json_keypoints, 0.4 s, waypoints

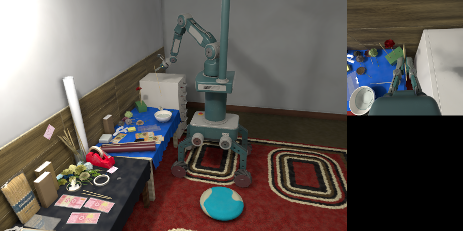R 576 -271 370, 83 0 -56, 0 -100 0, 3. Base. Camera -219 1880 1034, 26 -86 -44, -96 -27 -4
{"arm": {"points": [477.0, -271.3, 437.6, 576.3, -260.1, 370.2, 576.3, -282.9, 370.3]}, "base": [0.0, 0.0, 0.000]}

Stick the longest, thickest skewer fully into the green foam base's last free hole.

{"arm": {"points": [616.7, -233.9, 376.8, 725.9, -220.3, 327.8, 726.6, -240.3, 328.0]}, "base": [0.1, 0.0, 0.000]}
